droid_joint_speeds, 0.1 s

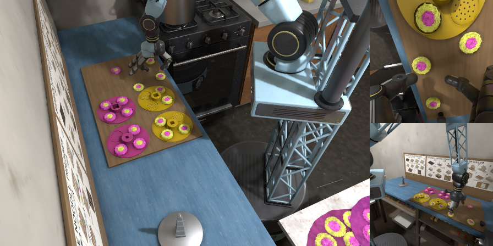R joints 27 45 9 113 -22 20 -18, 630 -209 59, 4 -4 -100, 95 32 3, 56, tips 0 -41 164, 30 121 160, 0 39 166, -30 122 159. Torso joints 584. Base. Camera 294 915 947, 11 -66 -75, -99 -15 -1

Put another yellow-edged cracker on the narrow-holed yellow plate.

[-0.01, 0.15, -0.22, -0.42, 0.20, 0.21, 0.32, 0.64, 0.000, 0.000, 0.000, 0.000, 0.000, 0.000, 0.000, 0.000, 0.000, 0.000, 0.011, -0.015, 0.000, 0.000, 0.000, 0.00]
